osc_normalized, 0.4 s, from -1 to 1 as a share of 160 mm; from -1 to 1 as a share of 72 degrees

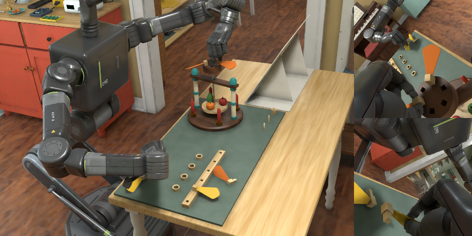R 424 -250 69, -5 55 -83, -76 52 39, 0, tips 15 40 124, 17 52 125, 6 45 63, -10 43 56, -22 41 51. L 472 170 265, 5 -2 -100, 23 97 0, 2, tips 15 -36 124, 16 -61 125, 7 -45 63, -10 -43 56, -22 -42 51. Base. Camera 1084 -1247 955, -42 74 -52, 89 45 -8

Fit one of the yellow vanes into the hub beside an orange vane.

[0.008, 0.007, 0.005, 0.000, 0.000, 0.000, 1.00, 0.000, 0.000, 0.000, 0.000, 0.000, 0.000, 0.000, 0.000, 0.000, 0.000, 0.000, 0.000, 0.000, 0.000, 0.000, -0.003, -0.002, 0.006, 0.000, 0.000, 0.000, 0.86, -0.001, 0.030, 0.001, 0.001, -0.012, 0.001, 0.000, 0.001, 0.012, 0.001, 0.008, 0.014, 0.000, 0.000, 0.000, 0.000, 0.000, 0.000]
